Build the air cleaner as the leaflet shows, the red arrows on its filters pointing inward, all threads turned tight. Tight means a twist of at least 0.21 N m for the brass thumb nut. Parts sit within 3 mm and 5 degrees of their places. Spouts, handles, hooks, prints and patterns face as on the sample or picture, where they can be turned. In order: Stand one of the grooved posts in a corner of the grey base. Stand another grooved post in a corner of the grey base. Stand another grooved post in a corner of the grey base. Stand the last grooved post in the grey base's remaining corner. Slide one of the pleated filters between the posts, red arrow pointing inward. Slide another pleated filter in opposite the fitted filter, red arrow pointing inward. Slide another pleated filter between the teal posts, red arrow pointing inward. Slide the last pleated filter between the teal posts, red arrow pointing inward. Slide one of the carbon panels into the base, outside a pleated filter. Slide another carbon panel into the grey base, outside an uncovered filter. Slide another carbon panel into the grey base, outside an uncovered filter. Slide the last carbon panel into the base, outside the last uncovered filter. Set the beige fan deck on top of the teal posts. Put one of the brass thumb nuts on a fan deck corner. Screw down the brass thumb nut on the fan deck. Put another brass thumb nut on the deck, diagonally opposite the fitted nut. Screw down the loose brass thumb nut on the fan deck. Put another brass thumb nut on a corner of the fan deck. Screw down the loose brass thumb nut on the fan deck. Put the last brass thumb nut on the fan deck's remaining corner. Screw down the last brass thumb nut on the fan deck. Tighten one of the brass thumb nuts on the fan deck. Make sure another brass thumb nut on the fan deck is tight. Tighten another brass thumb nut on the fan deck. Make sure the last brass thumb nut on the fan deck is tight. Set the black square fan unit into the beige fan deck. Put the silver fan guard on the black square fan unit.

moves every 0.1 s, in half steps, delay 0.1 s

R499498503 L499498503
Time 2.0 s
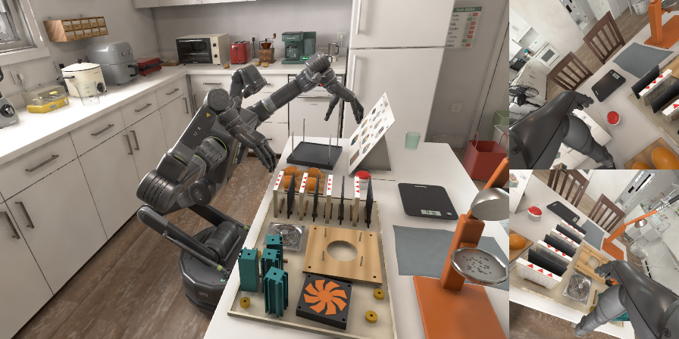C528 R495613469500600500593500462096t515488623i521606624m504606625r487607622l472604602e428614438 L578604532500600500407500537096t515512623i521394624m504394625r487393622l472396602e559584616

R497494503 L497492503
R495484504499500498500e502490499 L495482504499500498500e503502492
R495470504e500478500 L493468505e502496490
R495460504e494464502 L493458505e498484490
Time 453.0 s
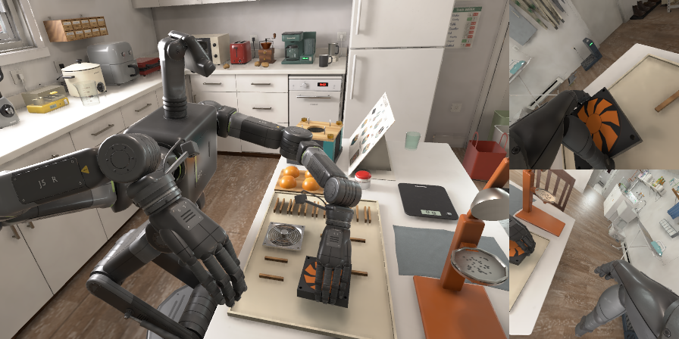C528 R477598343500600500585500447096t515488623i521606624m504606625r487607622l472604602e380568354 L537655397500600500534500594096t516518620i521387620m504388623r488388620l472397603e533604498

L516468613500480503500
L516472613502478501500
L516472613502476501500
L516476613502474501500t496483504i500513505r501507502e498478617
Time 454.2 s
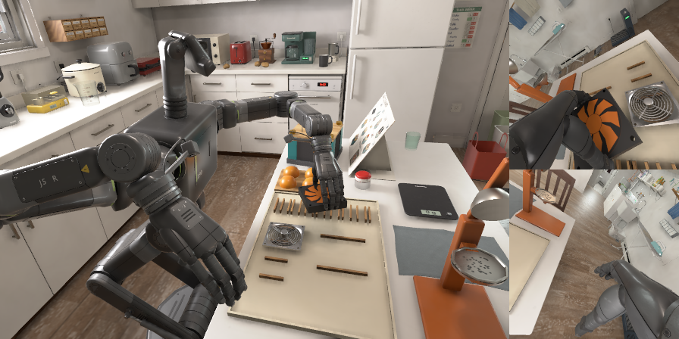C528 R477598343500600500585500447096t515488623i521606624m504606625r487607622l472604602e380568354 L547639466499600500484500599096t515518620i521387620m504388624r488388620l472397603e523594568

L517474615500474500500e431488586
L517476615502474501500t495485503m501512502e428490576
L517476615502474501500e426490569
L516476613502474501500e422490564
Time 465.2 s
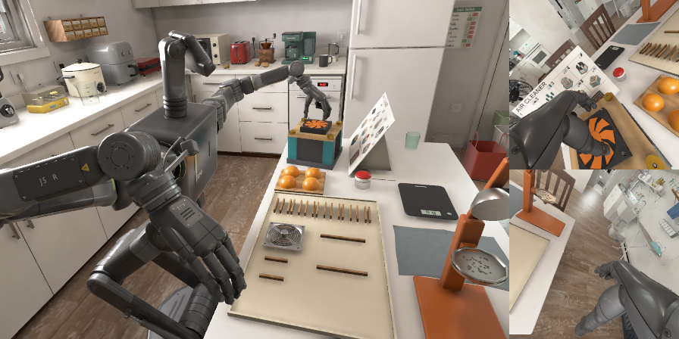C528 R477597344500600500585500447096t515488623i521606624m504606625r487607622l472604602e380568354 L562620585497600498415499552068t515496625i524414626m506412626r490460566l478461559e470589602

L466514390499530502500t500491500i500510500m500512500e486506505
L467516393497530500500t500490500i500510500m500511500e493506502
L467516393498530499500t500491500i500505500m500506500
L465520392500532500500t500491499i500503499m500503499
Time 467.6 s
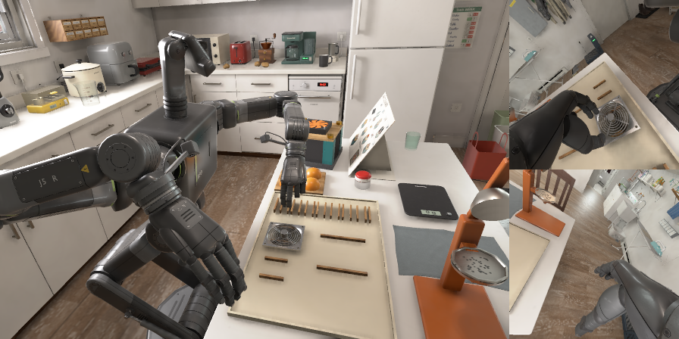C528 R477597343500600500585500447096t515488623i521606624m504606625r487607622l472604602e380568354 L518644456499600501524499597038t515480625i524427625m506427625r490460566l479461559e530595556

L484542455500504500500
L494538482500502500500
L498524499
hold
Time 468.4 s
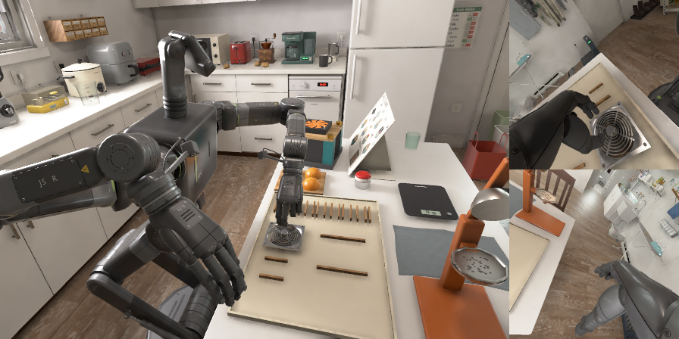C528 R477598343500600500585500447096t515488623i521606624m504606625r487607622l472604602e380568354 L516652449499600501526499597038t515480625i524427625m506427625r490460566l479461559e532600549

L501500506
hold
hold
hold
L499518507
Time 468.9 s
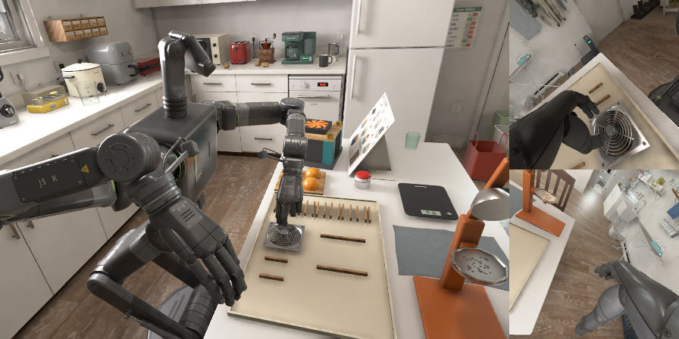C528 R477597343500600500585500447096t515488623i521606624m504606625r487607622l472604602e380568354 L516652450499600501526499597038t515480625i524427625m506427625r490460566l479461559e532600549

L499540512
L500556510
L502556504498500499500
L502550501
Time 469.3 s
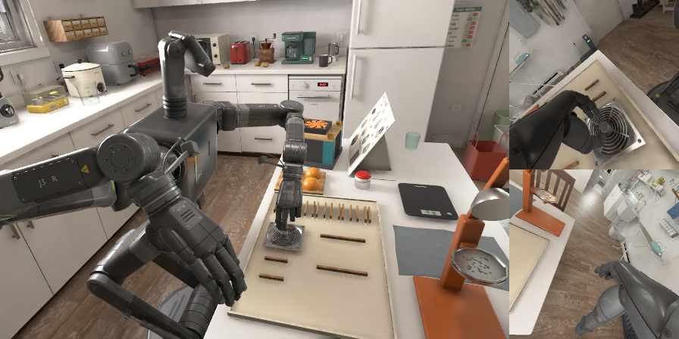C528 R477597343500600500585500447096t515488623i521606624m504606625r487607622l472604602e380568354 L516662451499600501526499597038t515480625i524427625m506427625r490460566l479461559e531605551

L500538500
L500520500
L500508503
Le502492501
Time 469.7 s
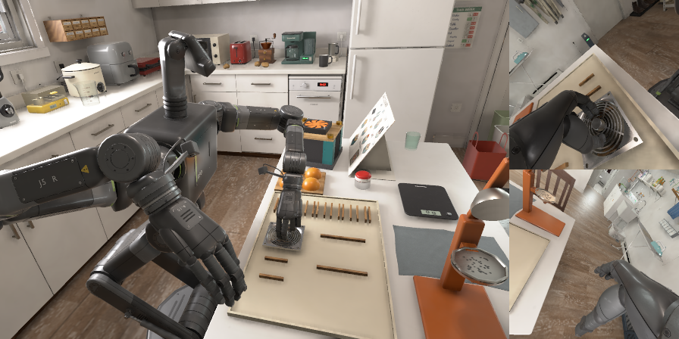C528 R477598343500600500585500447096t515488623i521606624m504606625r487607622l472604602e380568354 L516667451500600501526500597038t515480625i524427625m506427625r490460566l479461559e530608550

hold
hold
hold
Lt500496500i500503500m500503500
Lt500494500i500505500m500505500
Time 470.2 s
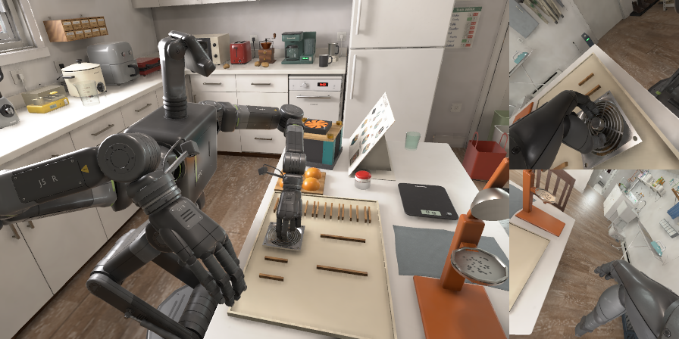C528 R477598343500600500585500447096t515488623i521606624m504606625r487607622l472604602e380568354 L516667451500600501526500597038t515480625i524427625m506427625r490460566l479461559e531607550

Li500505500m500505500
Lt500495500i500505500m500505500
Lt500495500i500505500m500505500
Lt500495500i500505500m500505500
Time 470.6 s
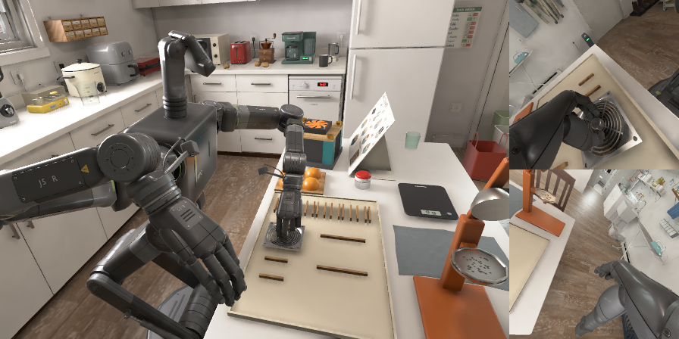C528 R477597343500600500585500447096t515488623i521606624m504606625r487607622l472604602e380568354 L516667451500600501526500597023t515472625i524434625m506434625r490460566l479461559e531607550

Lt500495500i500505500m500505500
Lt500498500i500505500m500505500
Lt500496499i500501500m500501500
Lt501489497i499503499m500503498r500500498l500500499
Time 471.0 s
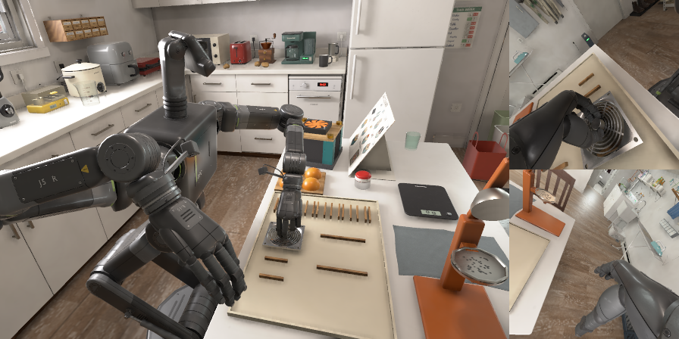C528 R477597343500600500585500447096t515488623i521606624m504606625r487607622l472604602e380568354 L516667451500600501526500597018t515470625i524437626m506437626r490460566l479461559e531607550

Lt501482494i499506497m500506496r500500497l500500497
Lt501482494i499508497m499508496r500500497
L502494501i499509497m499509496r500500497l501500497
L500470500r500500497
L502444504m500509497r500500497l501499498
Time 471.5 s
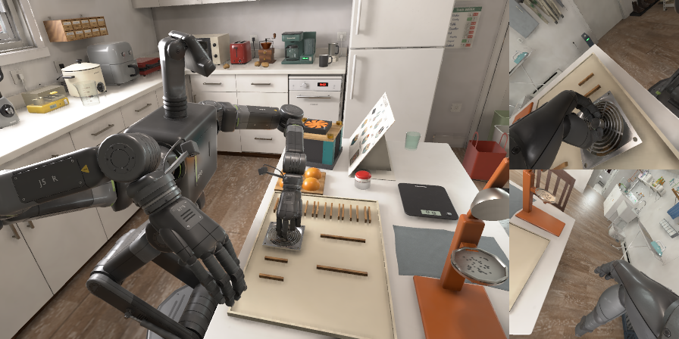C528 R477598343500600500585500447096t515488623i521606624m504606625r487607622l472604602e380568354 L516667451500600501526499597016t515468624i524437625m506437625r490460562l479460556e531606550

L511426529500498500500r500500497l500500498
L520422559500494500500
L528432585500486500500r500499497l500500498
L534446600500480500500
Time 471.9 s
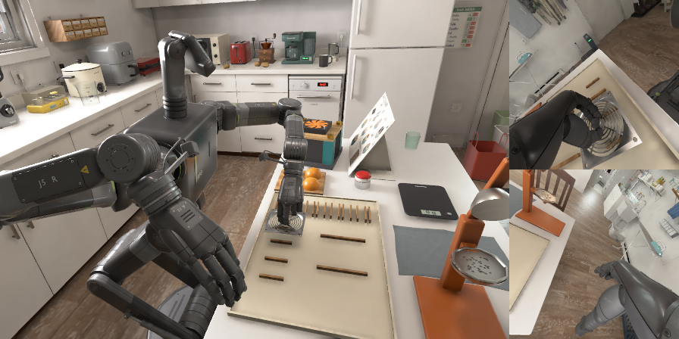C528 R477598343500600500585500447096t515488623i521606624m504606625r487607622l472604602e380568354 L519652458500600500523500597016t515468624i524438625m506437625r490460559l479460554e527599562

L536460607502474501500e432470604
L539464609500470500500r500499499l500499499e421472598
L538468608500468500500e413478592
L538468608502468501500e409484584
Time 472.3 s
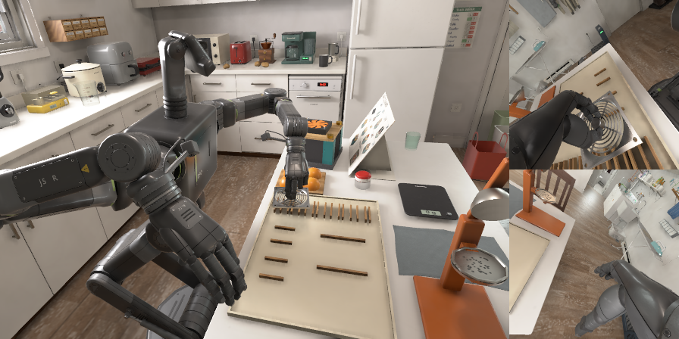C528 R477597343500600500585500447096t515488623i521606624m504606625r487607622l472604602e380568354 L526644480500600500504500600016t515468624i524438625m506437625r490459557l479459552e511594582

L536470609502468501500r499499499l500499499e409486568
L538470611502468501500
L539470609500468500500
L539470609500466500500
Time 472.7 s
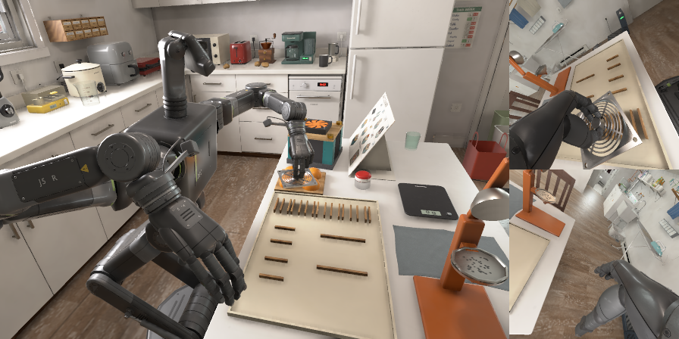C528 R477597343500600500585500447096t515488623i521606624m504606625r487607622l472604602e380568354 L534637505500600500479500598016t515468624i524438625m506437625r490458556l478458551e492591595

L539470609502468501500
L539468609502468501500
L541468608502468501500
L541470608500466500500
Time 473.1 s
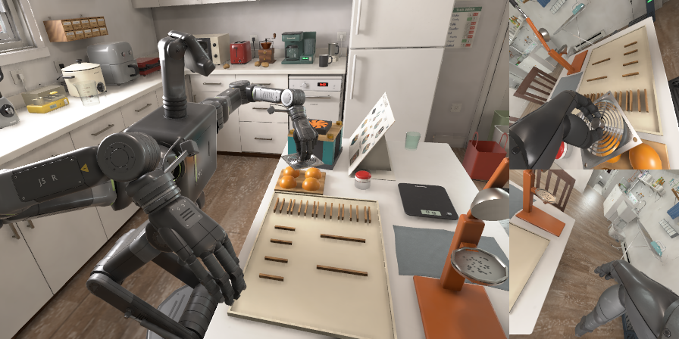C528 R477597343500600500585500447096t515488623i521606624m504606625r487607622l472604602e380568354 L541632524499600500459500591016t515468624i524438625m506437625r490458556l478458551e477590601

L541470608500466500500
L538470608500468500500t503483495i498509497r500499500
L538470608503468500500
L541470608503468500500e484504505
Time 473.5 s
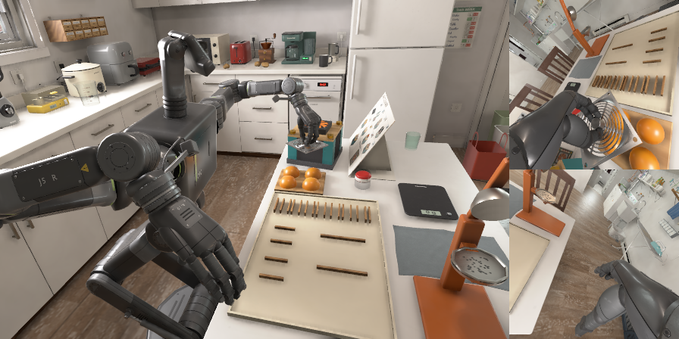C528 R477597343500600500585500447096t515488623i521606624m504606625r487607622l472604602e380568354 L548626547499600499439500580016t516468624i524438625m506437625r490458556l478458551e468589603

L539470606502468501500e490508503
L541468608500466500500
L539468609500466500500
L541468608501468498500
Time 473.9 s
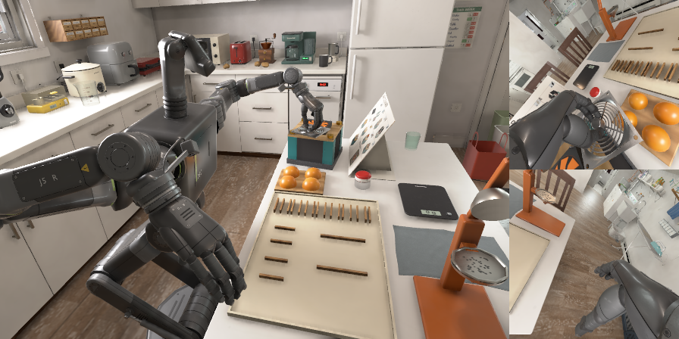C528 R477597343500600500585500447096t515488623i521606624m504606625r487607622l472604602e380568353 L557619572499600499421500561016t516468624i524437625m506438625r490457556l478458551e467590603

L539470606503470500500
L539476603503474500500
L537490599502480501500
L533506584500488500500t501483494
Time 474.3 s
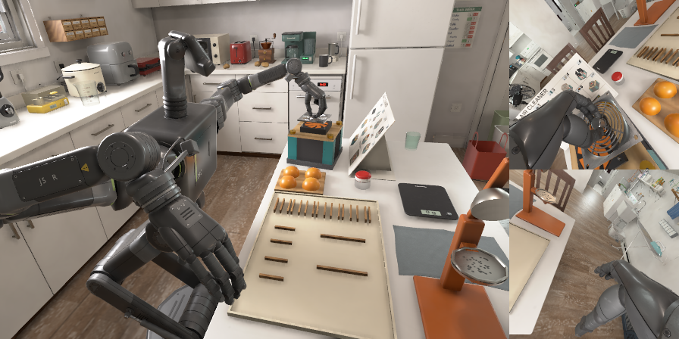C528 R477597344500600500585500447096t515488623i521606624m504606625r487607622l472604602e380568354 L564615593499600499411500545016t516468624i524437625m506438625r490457556l478458551e472590602

L522522553
L510532520503498500500
L503524502
hold
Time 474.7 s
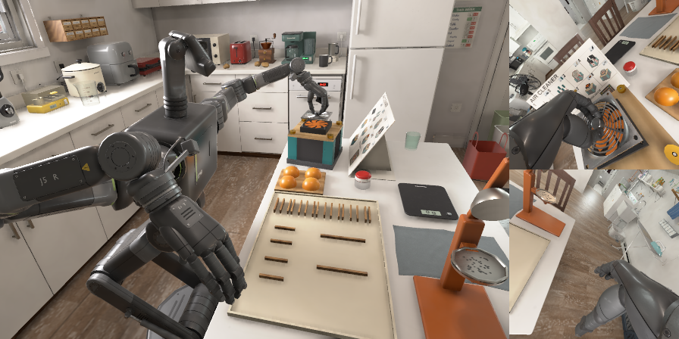C528 R477597344500600500585500447096t515488623i521606624m504606625r487607622l472604602e380568354 L567620601499600500410499543016t516468624i524437625m506438625r490457556l478458551e473590602

hold
hold
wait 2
L502498494
hold
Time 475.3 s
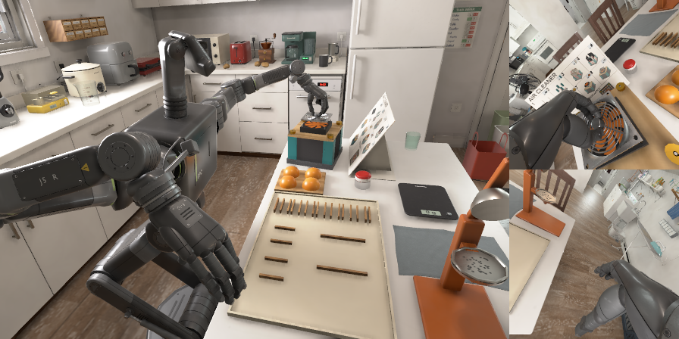C528 R477597344500600500585500447096t515488623i521606624m504606625r487607622l472604602e380568354 L567620600499600500410499543016t516468624i524437625m506438625r490457556l478458551e473590602

hold
hold
L500506497500502500500
L500516497501504498500
L500520497501504498500
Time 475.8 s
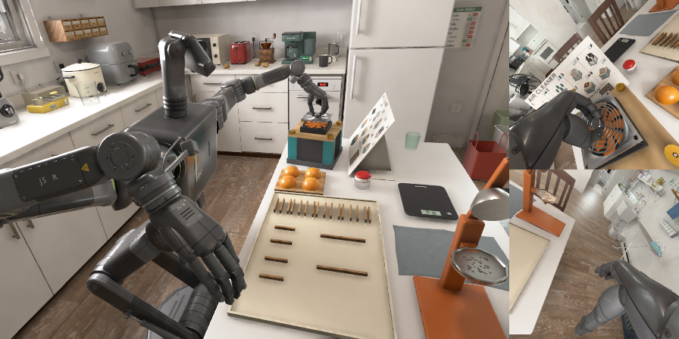C528 R477597344500600500585500447096t515488623i521606624m504606625r487607622l472604602e380568354 L567621600500600500410499544016t516468624i524437625m506438625r490457556l478458551e473590602

L502516497t500483494
L502508497500502500500
hold
hold
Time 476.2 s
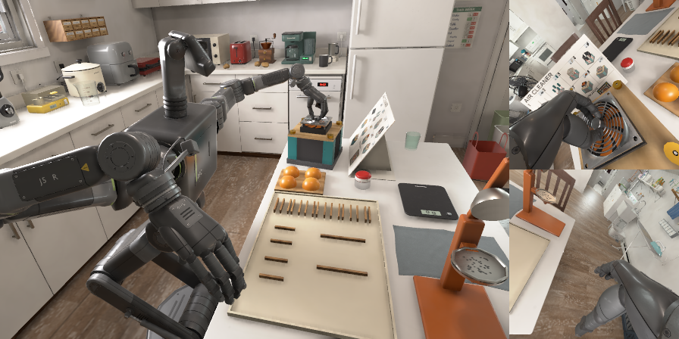C528 R477597344500600500585500447096t515488623i521606624m504606625r487607622l472604602e380568354 L567624600500600501411500545016t515468624i524438625m506437625r490457556l478458551e472590602

hold
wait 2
L501500498500496500500
L501504498
L500510500
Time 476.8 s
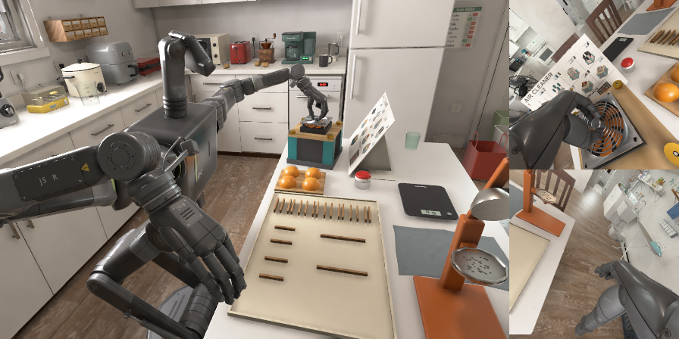C528 R477597344500600500585500447096t515488623i521606624m504606625r487607622l472604602e380568354 L567625600500600500410500544016t515468624i524438625m506437625r490457556l478458551e472590602

L501510498
L503510500
L503510500
L501510498
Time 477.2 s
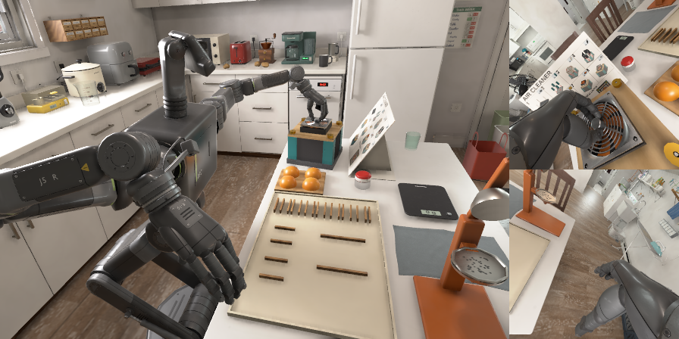C528 R477597344500600500585500447096t515488623i521606624m504606625r487607622l472604602e380568354 L567627600500600501410500544016t515468624i524438625m506437625r490457556l478458551e471590602

L501510498
L502506497
hold
L501498498
hold
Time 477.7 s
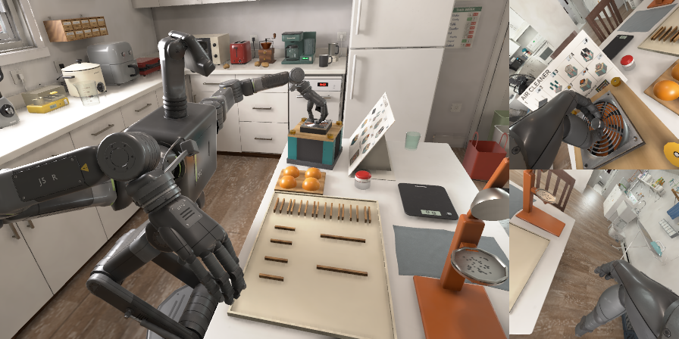C528 R477597343500600500585500447096t515488623i521606624m504606625r487607622l472604602e380568353 L567628600500600501410500544016t515468624i524438625m506438625r490457556l478458551e471590602

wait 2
Lt502483495m500509496
hold
Lt501491498i499505499m500505498
Lt500499500i500501500m500501500
Lt500501500i500499500m500499500
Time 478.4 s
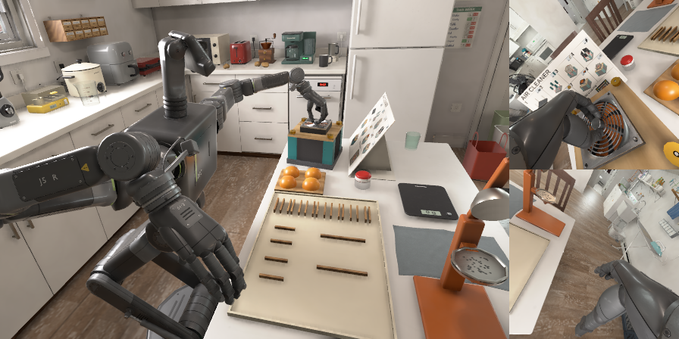C528 R477597344500600500585500447096t515488623i521606624m504606625r487607622l472604602e380568354 L567628600500600500410500544019t515470625i524437625m507436626r490457556l478458551e471590602

Li500498500m500498500
Lt500501500i500498500m500498500
Lt500502500i500497500m500497500
Lt500508500i500492500m500492500r500502502l500501501
Lt500516499i500487500m500488500r500501504l501502505
Lt500520499i500484500m500484500l500501504
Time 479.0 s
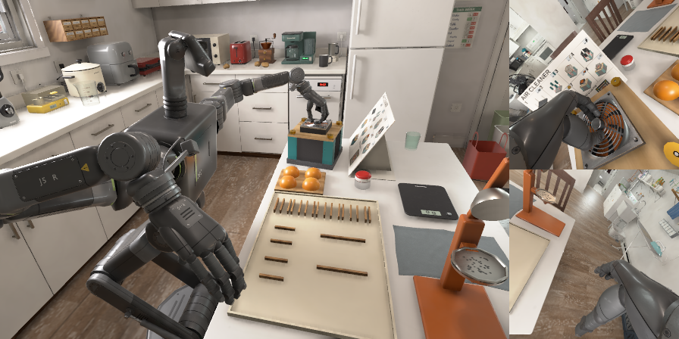C528 R477597344500600500585500447096t515488623i521606624m504606625r487607622l472604602e380568354 L567628600500600500410500544041t515482624i524425625m507425626r490459559l478460554e471590602

Lt500519500i499483500m500483500r500501506l501502504
Lt500511500l501502503
Lr500501505l501501503
Li500498500r500500502
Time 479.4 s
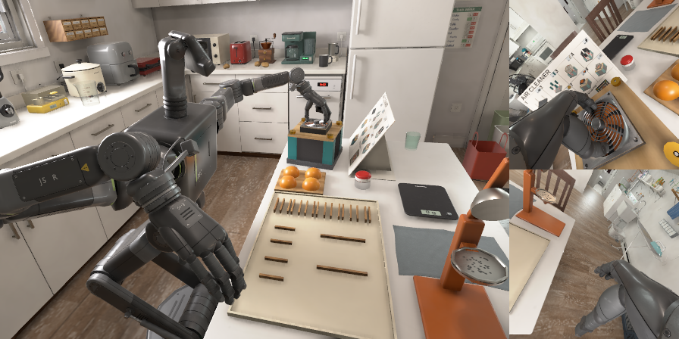C528 R477597344500600500585500447096t515488623i521606624m504606625r487607622l472604602e380568354 L567628600500600500410500544069t515496624i523411625m507411626r490460564l479462558e471590602

Lr500500502l500500501
Ll500500501
hold
L502498497
hold
L502486497
L501462498
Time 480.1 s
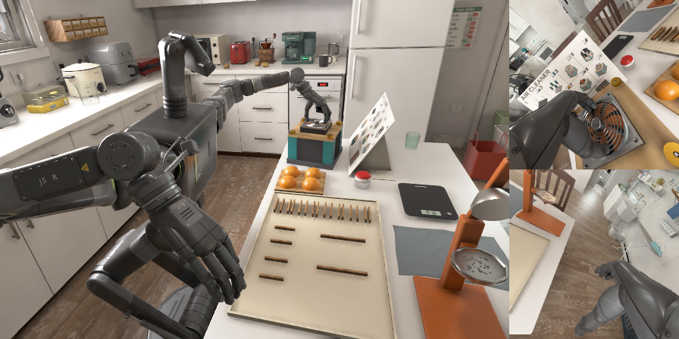C528 R477597344500600500585500447096t515488623i521606624m504606625r487607622l472604602e380568354 L567626600500600500410500544070t515496624i524411625m507411625r490460566l479461559e471590602

L496438495
L487428487
L473430476500500500500
L455444467
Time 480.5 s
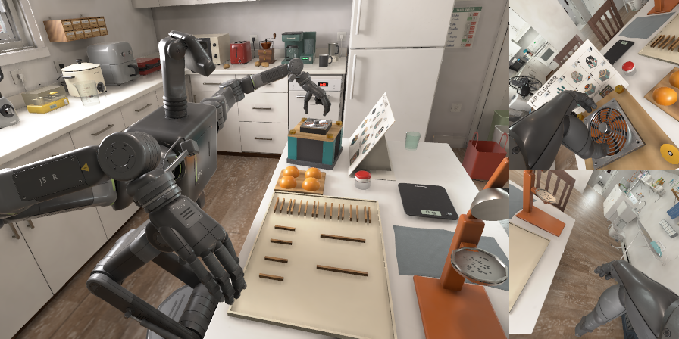C528 R477597344500600500585500447096t515488623i521606624m504606625r487607622l472604602e380568354 L564614598501600500410500544070t515496624i524411625m507411625r490460566l479461559e471589602

L442460457
L436472452
L434480448
L435486450
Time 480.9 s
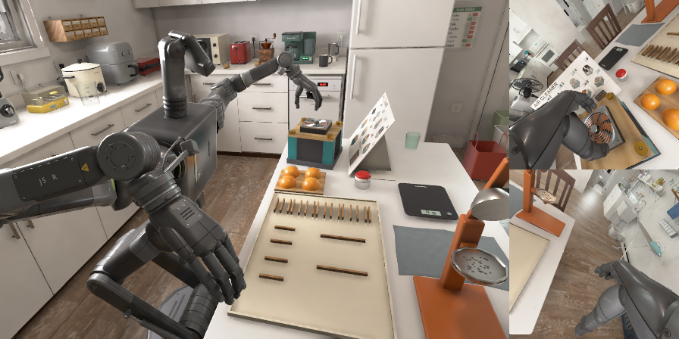C528 R477597344500600500585500447096t515488623i521606624m504606625r487607622l472604602e380568354 L551608589501600501410500543070t515496624i524411625m507411625r490460566l479461559e459589603

L442488455e449510501
L453490463
L468494475
L486496489
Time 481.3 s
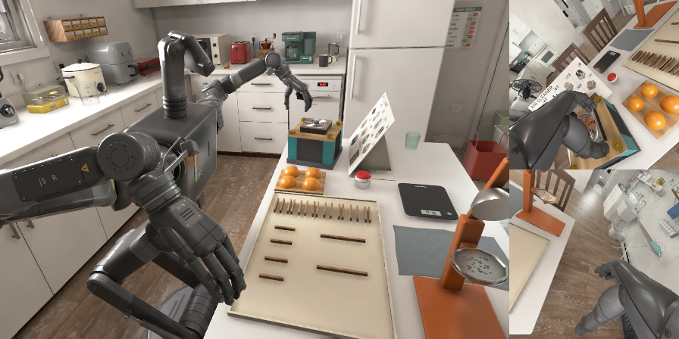C528 R477597343500600500585500447096t515488623i521606624m504606625r487607622l472604602e380568353 L541606582501600501410500544070t515496624i524411625m507411625r490460566l479461559e451591603

L498498496
hold
hold
hold
hold
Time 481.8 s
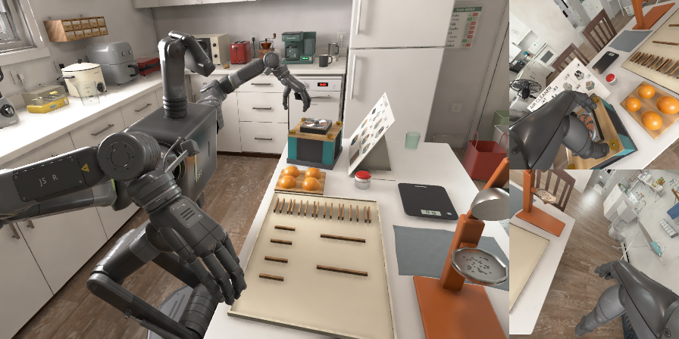C528 R477597343500600500585500447096t515488623i521606624m504606625r487607622l472604602e380568353 L540606581501600500410500544070t515496624i524411625m507411625r490460566l479461559e451591603

hold
L502500501
hold
hold
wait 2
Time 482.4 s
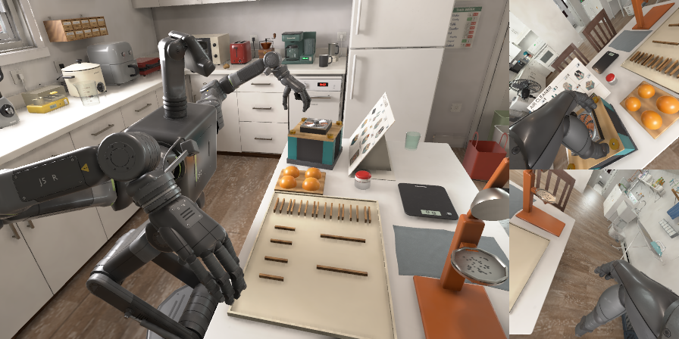C528 R477597343500600500585500447096t515488623i521606624m504606625r487607622l472604602e380568353 L540606582500600500410500544070t515496624i524411625m507411625r490460566l479461559e451591603

hold
hold
hold
hold
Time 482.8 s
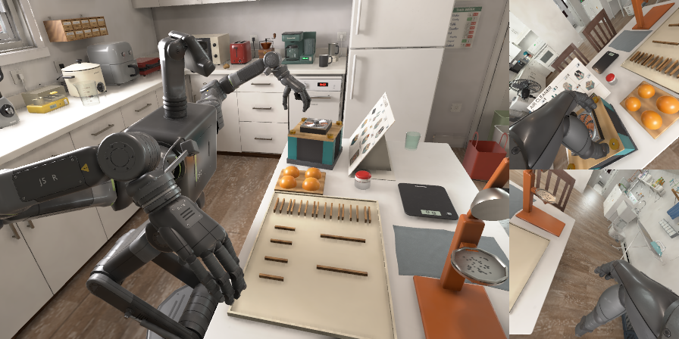C528 R477597343500600500585500447096t515488623i521606624m504606625r487607622l472604602e380568353 L540606582501600500410500544070t515496624i524411625m507411625r490460566l479461559e451591603

hold
hold
hold
hold
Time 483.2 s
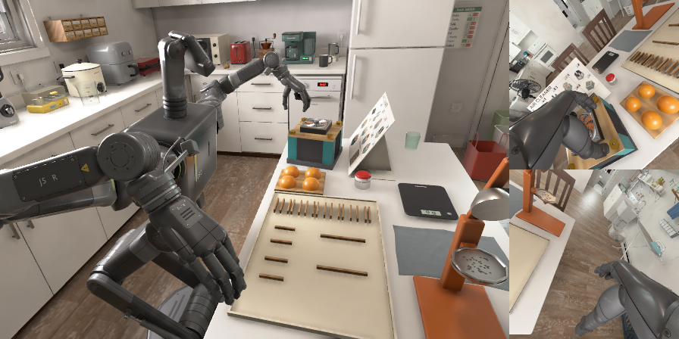C528 R477597343500600500585500447096t515488623i521606624m504606625r487607622l472604602e380568353 L540606582501600500410500544070t515496624i524411625m507411625r490460566l479461559e451591603

done
